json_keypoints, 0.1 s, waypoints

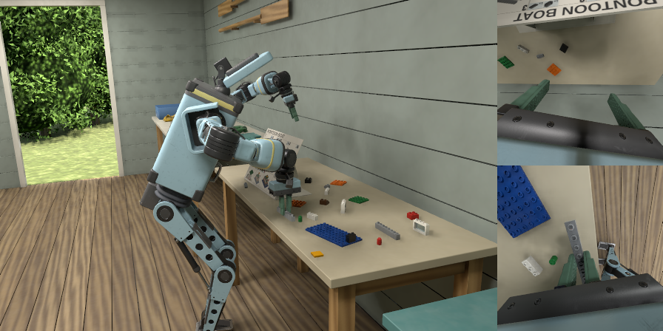R 340 -384 59, 1 1 -100, -95 -32 -1, 14. L 474 293 327, 31 0 -95, 0 100 0, 110. Base. Camera 170 -1945 615, 2 97 -23, 100 -3 -4
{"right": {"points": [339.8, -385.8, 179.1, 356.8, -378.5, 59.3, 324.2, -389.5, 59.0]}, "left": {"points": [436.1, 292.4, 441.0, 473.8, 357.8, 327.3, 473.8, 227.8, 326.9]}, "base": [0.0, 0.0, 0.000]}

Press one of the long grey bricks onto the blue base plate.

{"right": {"points": [399.5, -445.6, 194.5, 409.0, -439.7, 74.6, 390.7, -447.6, 74.4]}, "left": {"points": [438.0, 292.1, 441.0, 474.6, 357.7, 327.0, 474.7, 227.7, 326.4]}, "base": [0.3, 0.4, 0.000]}
